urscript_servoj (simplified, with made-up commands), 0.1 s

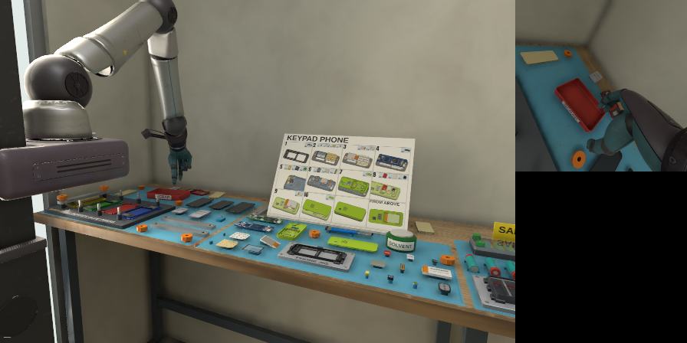R joints 0 53 16 97 -51 -3 27, 596 163 888, -2 0 -100, 86 50 -2, 64, tips 15 7 124, 24 86 126, 6 86 125, -10 41 66, -22 39 59. Torso joints 765. Base. Camera -368 -639 1130, 89 43 -17, 44 -90 2
servoj([0.0086, 0.9282, 0.2775, 1.6864, -0.8826, -0.0474, 0.4669])
rq_move(84)
set_thumb([0.015, 0.007, 0.124])
set_index([0.024, 0.086, 0.126])
set_middle([0.006, 0.086, 0.125])
set_ring([-0.010, 0.041, 0.066])
set_little([-0.022, 0.039, 0.059])
set_torso([0.765])
set_base([0.000, 0.000, 0.0000])

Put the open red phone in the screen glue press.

servoj([-0.3279, 1.0108, -0.0826, 1.4267, -0.5518, 0.0834, 0.7234])
set_ring([-0.010, 0.040, 0.066])
set_little([-0.021, 0.040, 0.059])
set_base([0.000, 0.000, 0.0001])
